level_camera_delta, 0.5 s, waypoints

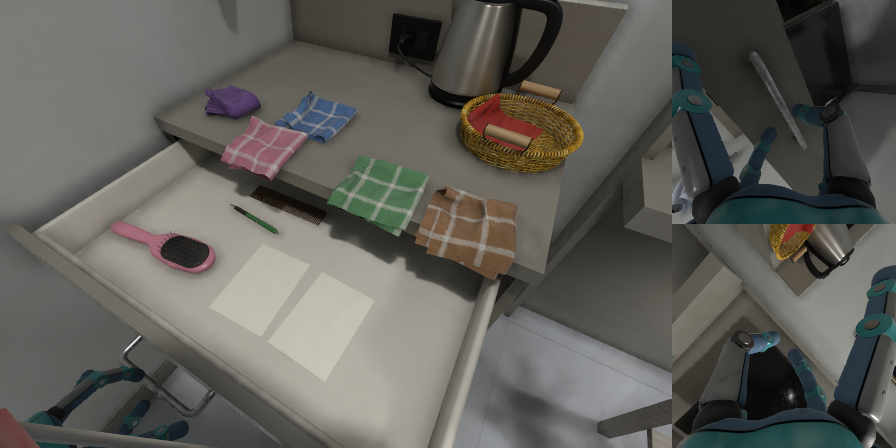R 389 133 163, 27 26 93, 7 -97 25, 18, tips 0 -16 123, 96 0 109, 0 16 123, -96 0 108. L -244 431 103, 46 50 74, 4 82 -58, 28, tips 0 21 123, 96 0 108, 0 -21 123, -92 0 112. Base. Head 31 49. Camera 482, 0 75 66, 100 0 0

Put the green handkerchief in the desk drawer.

R500500500500500500499t500500500i500500500m500500500r501500501 L499409497505504504499i500500500m500500500r496500496 B500500500 E499499
